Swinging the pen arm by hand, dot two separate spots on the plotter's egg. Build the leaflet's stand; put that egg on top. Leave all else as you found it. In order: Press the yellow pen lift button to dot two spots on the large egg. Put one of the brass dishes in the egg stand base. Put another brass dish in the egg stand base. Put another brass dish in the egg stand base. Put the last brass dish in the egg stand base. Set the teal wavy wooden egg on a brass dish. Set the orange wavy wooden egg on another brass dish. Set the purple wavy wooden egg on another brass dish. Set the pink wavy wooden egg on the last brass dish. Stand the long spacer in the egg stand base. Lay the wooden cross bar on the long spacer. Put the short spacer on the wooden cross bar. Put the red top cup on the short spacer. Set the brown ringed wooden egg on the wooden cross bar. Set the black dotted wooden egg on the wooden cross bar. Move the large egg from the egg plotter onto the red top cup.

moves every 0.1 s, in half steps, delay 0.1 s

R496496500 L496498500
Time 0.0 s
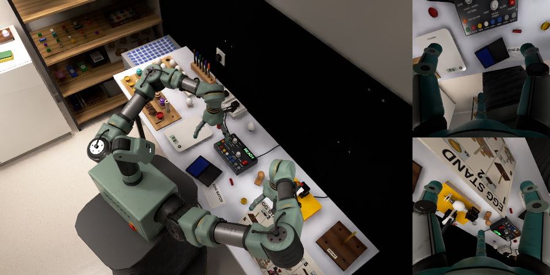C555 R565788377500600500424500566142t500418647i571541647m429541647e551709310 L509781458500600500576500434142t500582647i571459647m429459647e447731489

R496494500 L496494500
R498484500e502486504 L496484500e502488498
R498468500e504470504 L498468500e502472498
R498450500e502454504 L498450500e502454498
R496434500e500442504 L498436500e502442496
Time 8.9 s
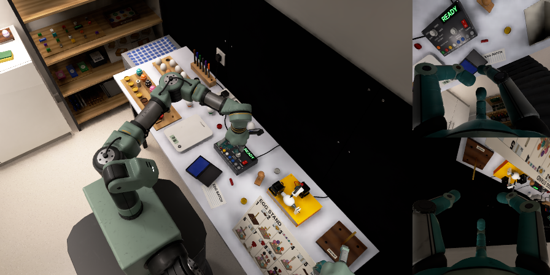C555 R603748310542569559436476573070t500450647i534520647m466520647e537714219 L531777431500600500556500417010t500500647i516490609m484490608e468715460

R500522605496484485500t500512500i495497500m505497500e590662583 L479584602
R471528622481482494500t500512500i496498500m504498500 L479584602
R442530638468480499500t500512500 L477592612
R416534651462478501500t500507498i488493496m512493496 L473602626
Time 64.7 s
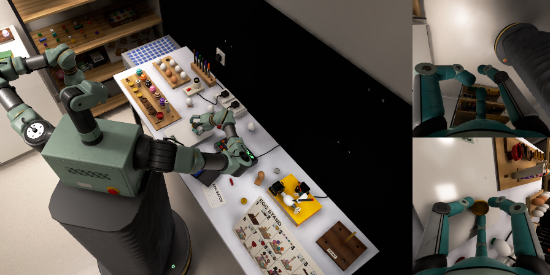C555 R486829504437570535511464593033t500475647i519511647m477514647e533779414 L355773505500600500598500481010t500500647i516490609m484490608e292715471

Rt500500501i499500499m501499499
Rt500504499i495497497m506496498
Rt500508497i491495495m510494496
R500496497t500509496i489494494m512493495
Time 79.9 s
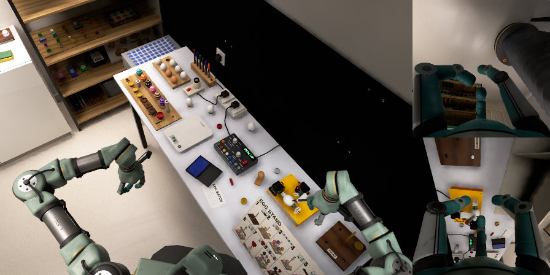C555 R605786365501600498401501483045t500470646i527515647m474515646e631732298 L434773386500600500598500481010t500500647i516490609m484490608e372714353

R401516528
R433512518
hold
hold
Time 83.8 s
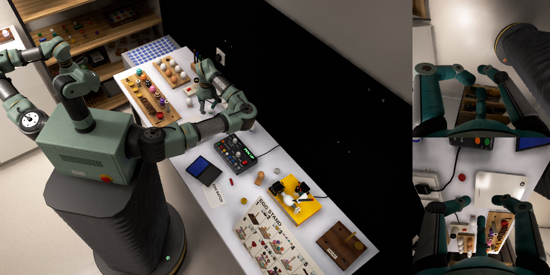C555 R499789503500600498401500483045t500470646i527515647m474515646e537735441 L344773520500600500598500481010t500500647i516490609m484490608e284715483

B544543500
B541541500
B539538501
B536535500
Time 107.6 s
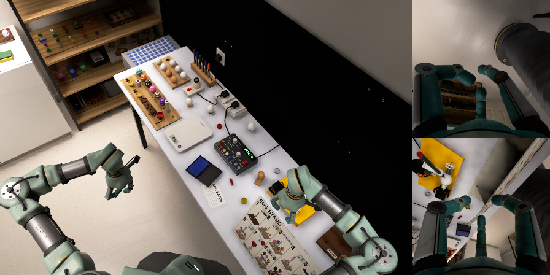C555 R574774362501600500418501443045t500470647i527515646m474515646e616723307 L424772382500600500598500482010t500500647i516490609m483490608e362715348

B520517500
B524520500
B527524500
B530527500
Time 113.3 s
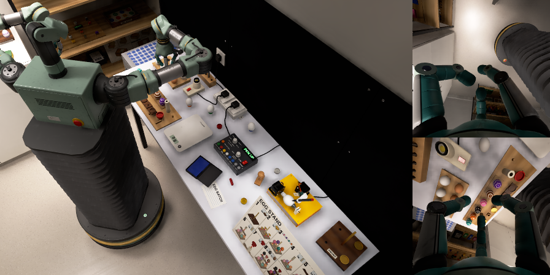C555 R448779563501600500419501441045t500470647i527515646m474515646e494726511 L305773579500600500598500482010t500500647i516490609m484490608e243715545

R361594549501490501500
R356596549501490501500
R356598549501488501500
R356598549501488501500
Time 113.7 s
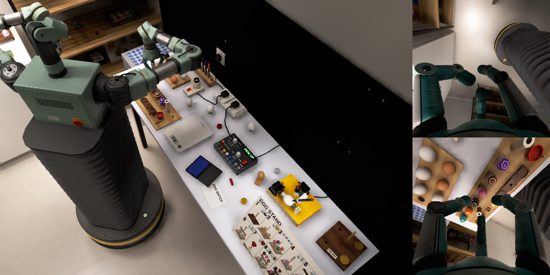C555 R428793570501600499422500437045t500470647i527515646m474515646e482735526 L305773579500600500598500482010t500500647i516490609m484490608e243715545

R356598549501488501500
R359596549501490501500
R366590545501490501500
R382582539501492501500
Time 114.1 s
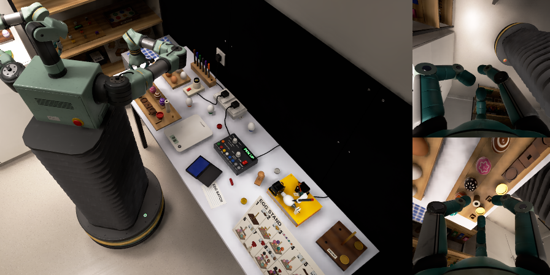C555 R406809578501600499426500432045t500470647i527515646m474515646e463746539 L305773579500600500598500482010t500500647i516490609m484490608e243715545

R412570528
R444558518503496500500
R473538508
R489520502
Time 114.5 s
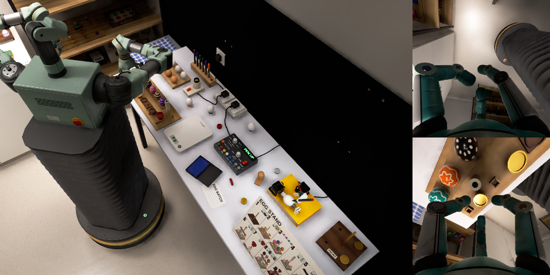C555 R390821584501600499429500430045t500470647i527515646m474515646e448754544 L305773579500600500598500482010t500500647i516490609m484490608e243715545

hold
R500500497501500501500
hold
hold
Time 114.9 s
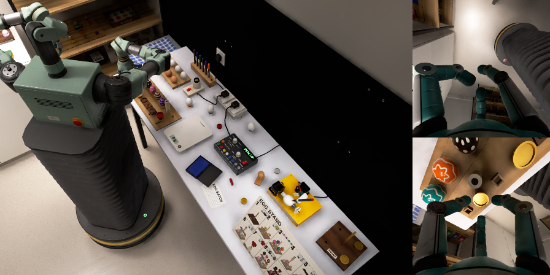C555 R389824584500600500429500429045t500470647i527515646m474515646e446755544 L305773579500600500598500482010t500500647i516490609m484490608e243715545

hold
hold
R503498497
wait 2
R504512499
R504526499
R504540499
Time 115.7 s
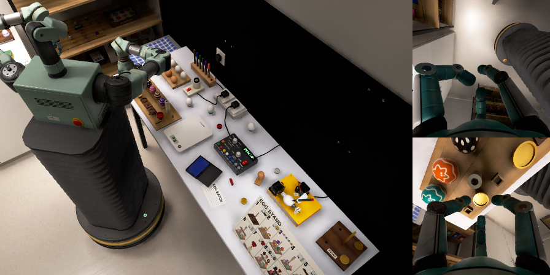C555 R389824584500600500429500430045t500470647i527515646m474515646e446756544 L305773579500600500598500482010t500500647i516490609m484490608e243715545

R503542497
R503532497
hold
hold
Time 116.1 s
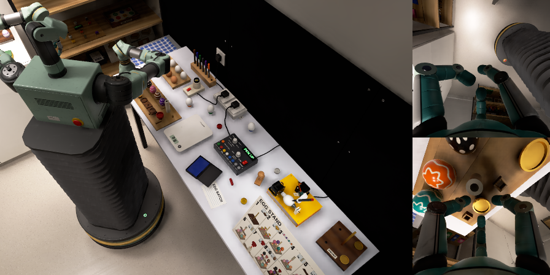C555 R389830584500600500429500430045t500470647i527515646m474515646e445759543 L305773579500600500598500482010t500500647i516490609m484490608e243715545

hold
hold
hold
Rt500505500i496498500m504498500
hold
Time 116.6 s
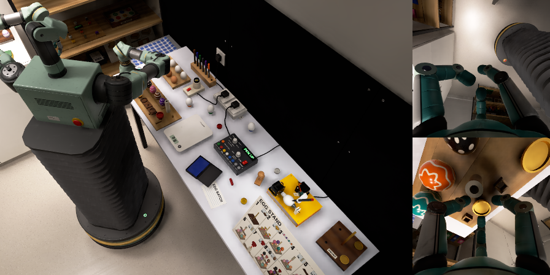C555 R389831585500600500429500430045t500470647i527515646m474515646e445760543 L305773579500600500598500482010t500500647i516490609m484490608e243715545

Rt500505500i496498500m504498500
Rt500505500i496498500m504498500
Rt500505500i496498500m504497500
Rt500505500i496498500m499500500
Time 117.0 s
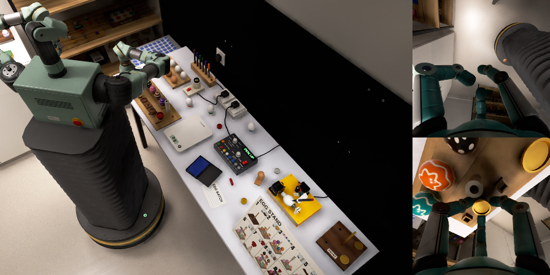C555 R389831585500600500429500430034t500476647i522512646m478513647e445760543 L305773579500600500598500482010t500500647i516490609m484490608e243715545

Rt500502499i498499499m502498499
Rt500505498i494497497m507496497
R500498497t500505497i493496496m510494496
Ri493496497
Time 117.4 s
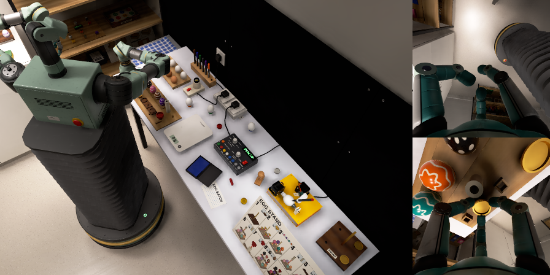C555 R389831585500600500429500430032t500478647i521512646m478513647e445760543 L305773579500600500598500482010t500500647i516490609m483490608e243715545

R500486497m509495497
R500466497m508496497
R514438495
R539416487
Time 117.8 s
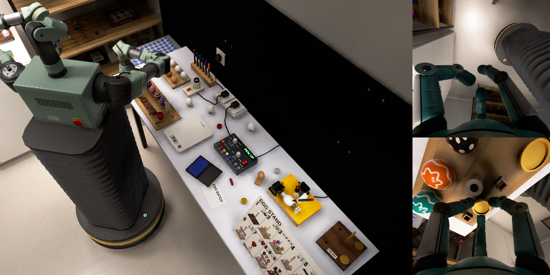C555 R389829584500600500429500430031t500478646i521511646m479512646e445759543 L305773579500600500598500482010t500500647i516490609m484490608e243715545

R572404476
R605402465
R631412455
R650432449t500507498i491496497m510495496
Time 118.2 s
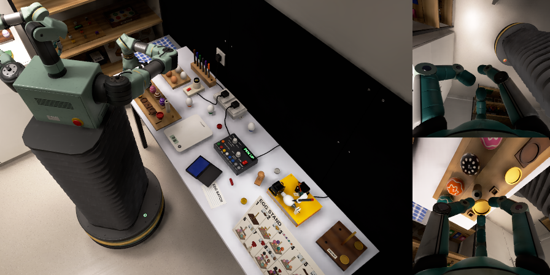C555 R400815581500600500429500430031t500478646i521511646m479512646e455751542 L305773579501600500598499482010t500500647i516490609m483490608e243715545

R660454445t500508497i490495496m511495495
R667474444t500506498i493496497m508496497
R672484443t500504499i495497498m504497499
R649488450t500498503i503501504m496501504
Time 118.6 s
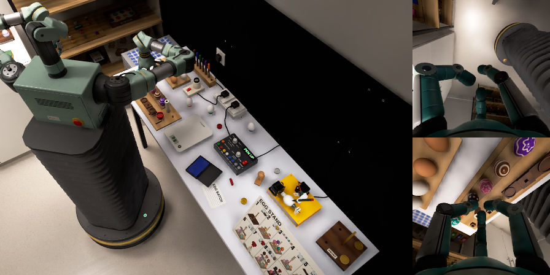C555 R424808574500600500429500430011t500486643i511507642m489507642e476744530 L305773579500600500598500482010t500500647i516490609m484490608e243715545

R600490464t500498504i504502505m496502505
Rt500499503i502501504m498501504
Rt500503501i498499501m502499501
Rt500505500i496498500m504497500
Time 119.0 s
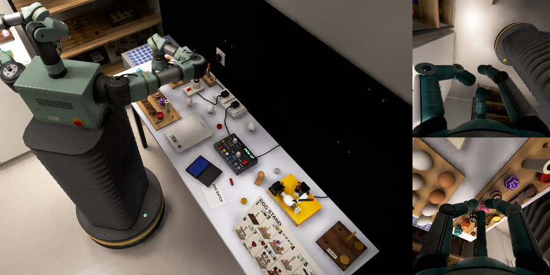C555 R440807569500600500429500430015t500485647i514508647m486508647e488741518 L305773579500600500598500482010t500500647i516490609m484490608e243715545

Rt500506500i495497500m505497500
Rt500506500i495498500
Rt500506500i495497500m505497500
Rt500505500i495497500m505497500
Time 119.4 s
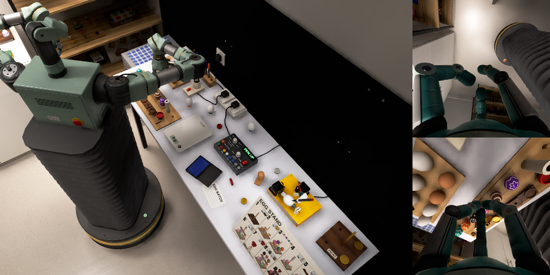C555 R440807569500600500429500430003t500492647i509505647m491505647e488741517 L305773579500600500598500482010t500500647i516490609m484490608e243715545

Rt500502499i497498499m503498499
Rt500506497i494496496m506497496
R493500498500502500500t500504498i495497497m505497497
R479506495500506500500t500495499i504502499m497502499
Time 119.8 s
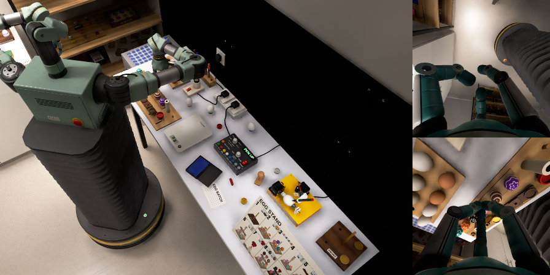C555 R440807569500600500429500430000t500493647i507504647m493504647e488741517 L305773579500600500598500482010t500500647i516490609m484490608e243715545

R457514491500514500500t500482500i514508500m486508500
R427524485500524500500t500481499i519511500m481511500
R399536478500534500500t500482500
R372546475500544500500
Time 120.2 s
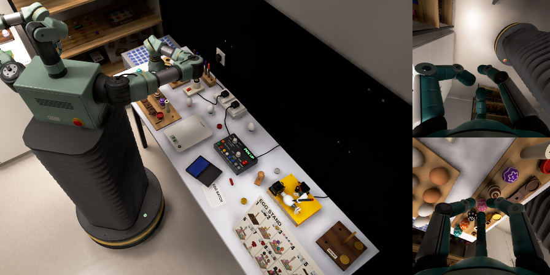C555 R433810567500600500424500435031t500477647i520512647m480512647e486743520 L305773579500600500598500482010t500500647i516490609m484490608e243715545

R360552473500548500500
R363550473500548500500
R381546475501542501500
R416544481501530501500
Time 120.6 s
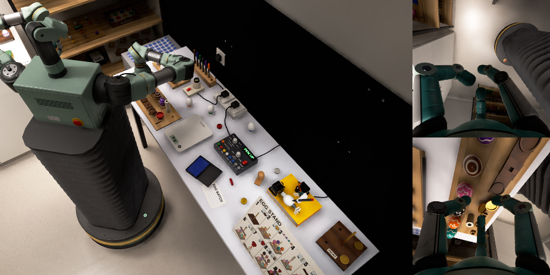C555 R413818564500600500410500456045t500470647i526515647m474515647e475753527 L305773579500600500598500482010t500500647i516490609m484490608e243715545

R448538487501518501500
R476526492500510500500
R490514495
hold
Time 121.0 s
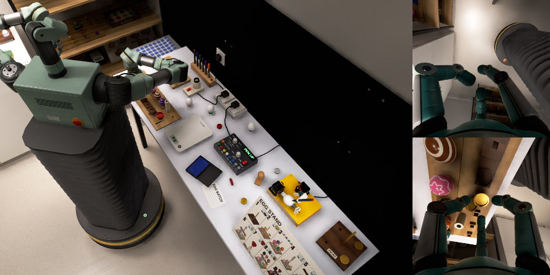C555 R404824562500600500406500466045t500470647i526515647m474515647e467760530 L305773579500600500598500482010t500500647i516490609m484490608e243715545

hold
hold
R501512499
R501528499501498501500
R501540499
